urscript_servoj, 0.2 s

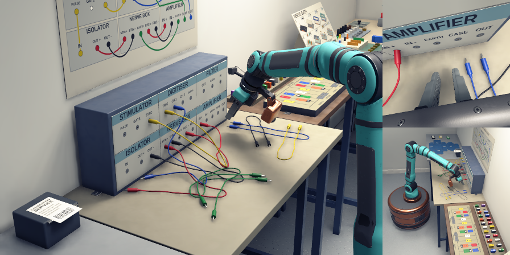R joints 22 5 101 24 52 130, 756 -205 75, 48 15 -87, 29 -96 0, 22. Camera -421 1144 760, 66 -65 -38, -70 -71 -2
servoj([0.3842, 0.0806, 1.7698, 0.4109, 0.9106, 2.2744])
rq_move(203)

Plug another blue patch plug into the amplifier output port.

servoj([0.4947, 0.1395, 1.7210, 0.4706, 0.9542, 2.1075])
